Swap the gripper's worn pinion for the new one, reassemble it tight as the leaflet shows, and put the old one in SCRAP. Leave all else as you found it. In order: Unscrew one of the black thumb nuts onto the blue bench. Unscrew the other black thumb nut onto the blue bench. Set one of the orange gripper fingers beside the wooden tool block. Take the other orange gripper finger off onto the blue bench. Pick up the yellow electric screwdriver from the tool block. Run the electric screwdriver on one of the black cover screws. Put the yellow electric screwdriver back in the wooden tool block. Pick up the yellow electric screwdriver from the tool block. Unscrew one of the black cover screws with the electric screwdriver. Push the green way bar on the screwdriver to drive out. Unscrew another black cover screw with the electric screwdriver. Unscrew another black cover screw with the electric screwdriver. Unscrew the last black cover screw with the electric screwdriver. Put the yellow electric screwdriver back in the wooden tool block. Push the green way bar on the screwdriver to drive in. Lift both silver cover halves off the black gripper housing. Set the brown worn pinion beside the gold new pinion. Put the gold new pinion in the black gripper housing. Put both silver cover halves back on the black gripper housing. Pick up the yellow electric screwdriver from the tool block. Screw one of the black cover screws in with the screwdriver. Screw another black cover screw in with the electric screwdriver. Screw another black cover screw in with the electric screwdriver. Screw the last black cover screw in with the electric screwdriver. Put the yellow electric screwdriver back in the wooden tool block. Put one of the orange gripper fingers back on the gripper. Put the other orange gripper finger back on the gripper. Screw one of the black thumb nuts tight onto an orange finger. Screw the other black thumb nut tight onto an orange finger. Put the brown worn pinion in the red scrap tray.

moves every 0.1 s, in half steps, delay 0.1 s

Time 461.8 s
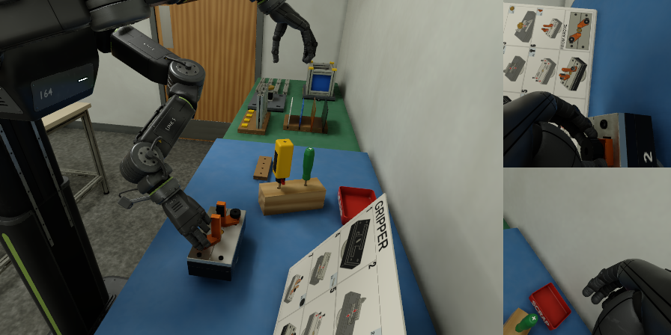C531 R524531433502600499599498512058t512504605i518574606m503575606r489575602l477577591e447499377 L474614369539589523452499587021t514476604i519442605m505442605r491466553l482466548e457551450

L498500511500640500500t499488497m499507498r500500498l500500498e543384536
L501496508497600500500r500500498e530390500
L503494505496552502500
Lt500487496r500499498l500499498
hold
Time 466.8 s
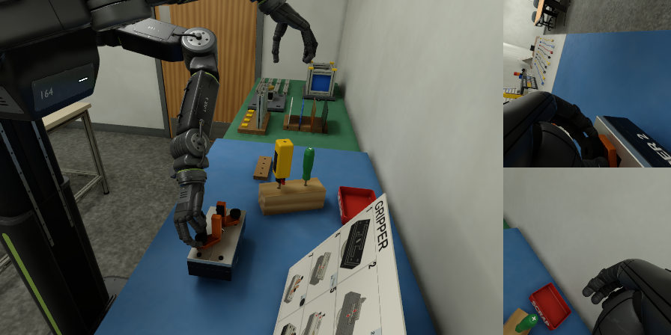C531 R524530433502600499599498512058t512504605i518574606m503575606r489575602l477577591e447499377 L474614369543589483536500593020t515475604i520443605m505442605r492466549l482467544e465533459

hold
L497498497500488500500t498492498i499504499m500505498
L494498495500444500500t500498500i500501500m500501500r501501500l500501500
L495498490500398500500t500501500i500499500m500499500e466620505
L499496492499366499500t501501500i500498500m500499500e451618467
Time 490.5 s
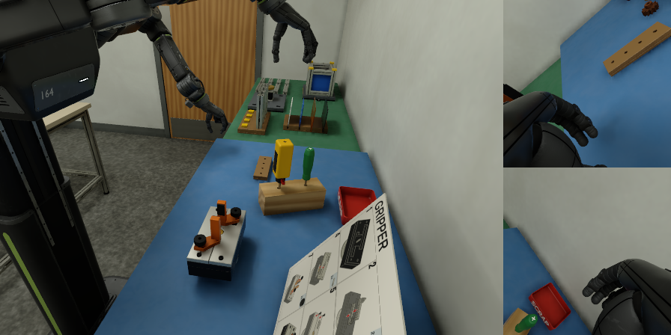C531 R524530432502600499599498511058t512504605i518574606m503575606r489575602l477577591e447500376 L469618521500600500400500497028t512481605i520441605m505441605r492466556l482467550e404518549

B537501447
B544501438
B549500432
B551500429
R491496498500498500500 L494496498 B549500431
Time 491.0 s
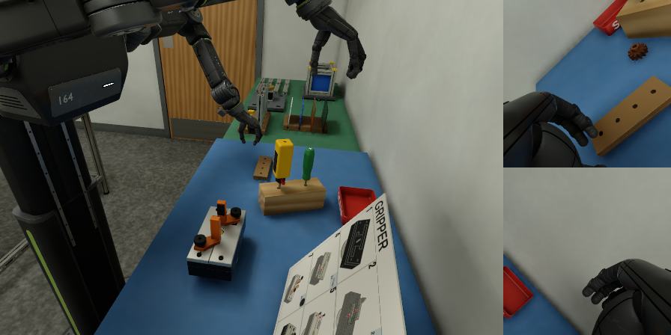C531 R546531391501600498599499489058t512504605i518574606m503575606r489575602l477577591e458500352 L511618491500600500402500519028t512481605i520441605m505441605r492466556l482467550e459518529

B544500438
B536500448
B527501461
B516501477
hold
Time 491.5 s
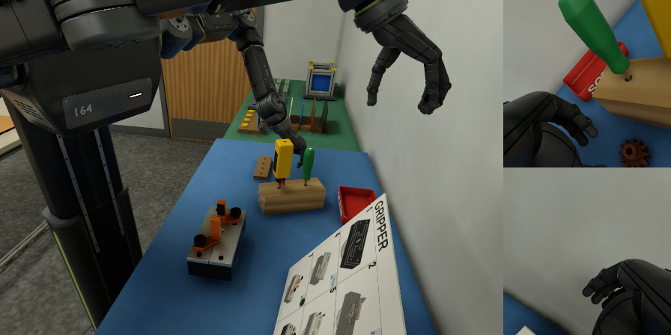C531 R555531352501600499596499471058t512504605i518574606m503575606r489575602l477577591e461499333 L540618457500600500407500538028t512481605i520441605m505441605r492466556l482467550e492518509

hold
hold
hold
hold
hold
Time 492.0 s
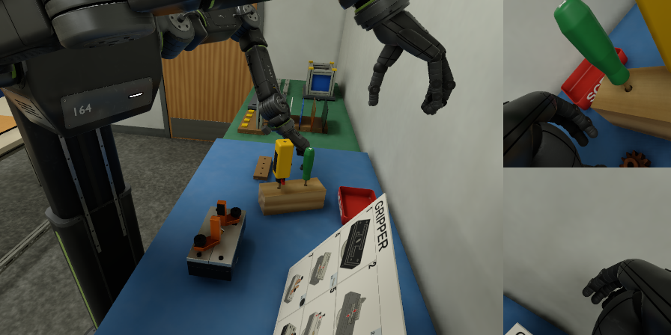C531 R554530353501600498596499471058t512504605i518574606m503575606r489575602l477577591e461500334 L540618457500600500408500538028t512481605i520441605m505441605r492466556l482467550e492518509

hold
hold
hold
hold
hold
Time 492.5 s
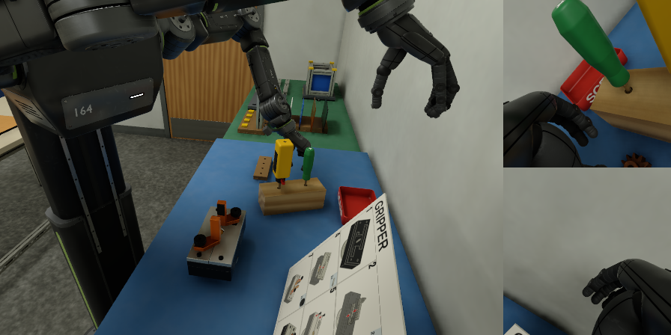C531 R555531352501600498596499470058t512504605i518574606m503575606r489575602l477577591e461500334 L540618456500600500408500538028t512481605i520441605m505441605r492466556l482467550e492518509

hold
L493526496
L486554495
L483570495
L487568497t500496500i500503500m500502500
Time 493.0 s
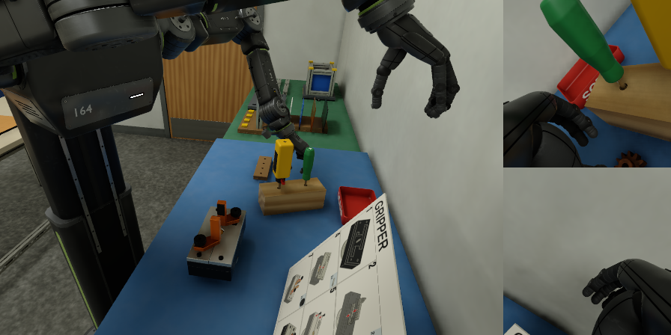C531 R555531352501600498596499470058t512504605i518574606m503575606r489575602l477577591e461500334 L539622456500600500408500538028t512481605i520441605m505441605r492466556l482467550e494521508

L493556496t500491500i500509500m500508500
L494544498t500497500i500503500m500502500
L496526499t501492498i499504499m500503499r500500499l500500499
Lt500499500i500504500m500503500r500500499l501500500
Lt500501500r499500500
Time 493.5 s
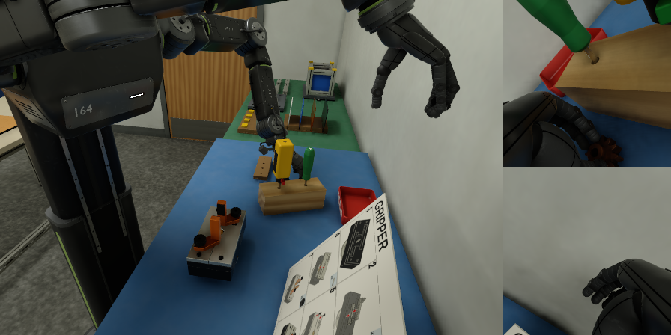C531 R555531352501600498596499470058t512504605i518574606m503575606r489575602l477577591e461500334 L538634455500600500408500538017t513475604i520446605m505445605r492466556l482467550e497529504

Li500499500m500504500
Lt500497499i499502499m500500499
Lt501489497i499505498m500503498r500500499l500500499
Lt502483495i499509497m500506497r501500497l500500498
Lt502482494i498510497m500507497
